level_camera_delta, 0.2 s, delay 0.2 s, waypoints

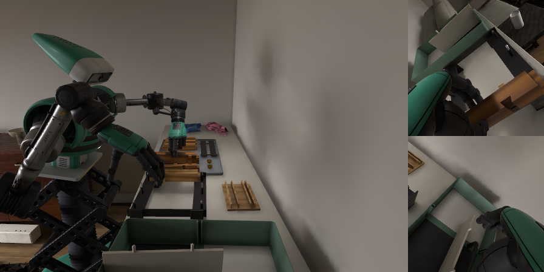R -162 269 528, -1 100 0, 100 1 3, 96, tips 15 -12 123, 21 106 124, 4 106 125, -13 107 122, -28 104 102. L -130 400 1011, 0 100 0, -1 0 100, 25, tips 15 -27 124, 23 -67 125, 6 -67 125, -11 -43 56, -22 -42 51. Base. Camera 566, 0 30 95, 100 0 0

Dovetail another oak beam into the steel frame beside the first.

R500499501500498500500t500500500i500500500r500500500 L505518429500502499486t502481494i499510497m500508498r500500500l501501500 B500501500
